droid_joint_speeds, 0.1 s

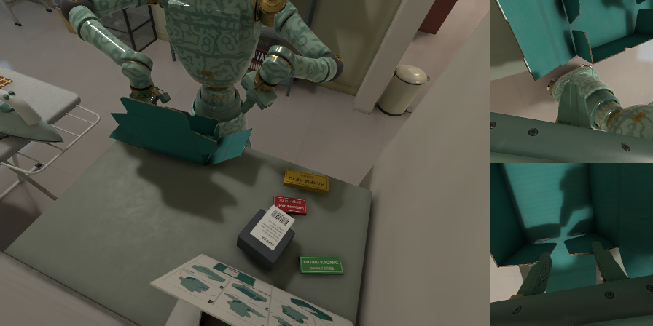R joints 106 22 -105 90 117 -90 4, 541 -83 871, 6 0 -100, 100 0 6, 59. L joints 66 55 -41 112 136 -119 57, 464 234 947, -3 -40 -92, -54 -76 35, 0. Torso joints 248. Base. Camera 1139 346 1532, -61 -8 -79, -22 97 6

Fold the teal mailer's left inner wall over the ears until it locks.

[0.00, 0.00, 0.00, 0.01, 0.00, 0.00, 0.01, 0.46, 0.15, 0.01, -0.07, -0.96, 0.21, 0.03, 0.12, 1.00, 0.000, 0.000, 0.000, 0.00]
